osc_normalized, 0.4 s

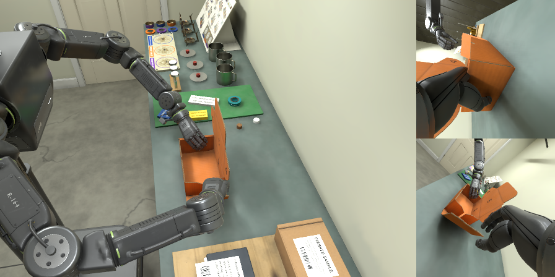R 566 -234 153, 21 22 -95, 15 95 26, 24, tips 12 21 105, 18 58 106, 3 58 105, -10 58 102, -23 59 91. L 555 103 28, 56 -12 -82, -3 99 -16, 4, tips 10 -33 102, 19 -48 104, 3 -50 104, -11 -52 102, -24 -54 92. Base. Camera 493 -759 889, 8 72 -69, 99 -13 -2

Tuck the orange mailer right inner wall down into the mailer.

[0.005, -0.004, -0.435, 0.029, 0.034, -0.015, 0.31, -0.001, -0.017, 0.000, 0.000, 0.012, 0.000, 0.000, 0.012, 0.000, 0.000, 0.015, 0.000, 0.000, 0.014, 0.000, 0.000, -0.002, 0.000, 0.000, 0.000, 0.000, 1.00, 0.000, 0.000, 0.000, 0.000, 0.000, 0.000, 0.000, 0.000, 0.000, 0.000, 0.000, 0.000, 0.000, 0.000, 0.000, 0.000, 0.000, 0.000]
